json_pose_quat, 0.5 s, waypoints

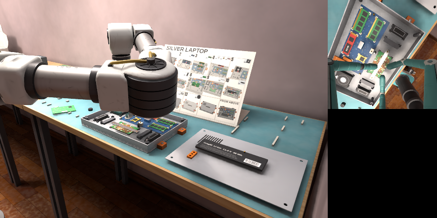R 450 -270 52, 0 -1 -100, -100 5 0, 28, tips 0 -21 167, 18 10 167, -18 10 167. Base. Camera -113 -816 418, 76 52 -39, 56 -83 -1
{"arm": {"position": [0.450, -0.270, 0.052], "rotation": [0.002, 0.690, -0.723, 0.004], "gripper": 0.028, "thumb": [0.000, -0.021, 0.167], "index": [0.018, 0.010, 0.167], "middle": [-0.018, 0.010, 0.167]}, "base": [0.000, 0.000, 0.000]}

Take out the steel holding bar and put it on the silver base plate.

{"arm": {"position": [0.448, -0.253, -0.008], "rotation": [0.000, 0.690, -0.724, 0.001], "middle": [-0.018, 0.011, 0.167]}}
